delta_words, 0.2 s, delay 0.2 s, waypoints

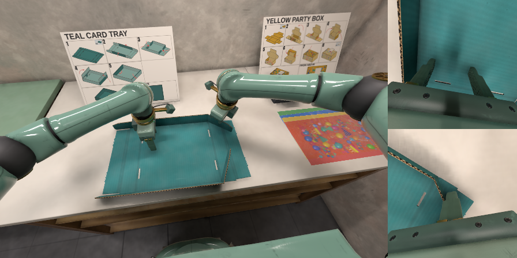R 105 481 411, -1 98 21, 60 -16 78, 0. L -156 496 328, 0 100 0, 14 0 -99, 69. Base. Head -8 53. Camera 1291, 0 80 60, 100 0 0

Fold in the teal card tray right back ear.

R left 55 up 5 near 15 tipnear 1 ccw 1 L down 8 near 2 tipaway 0 open 1 B500500500 E500500
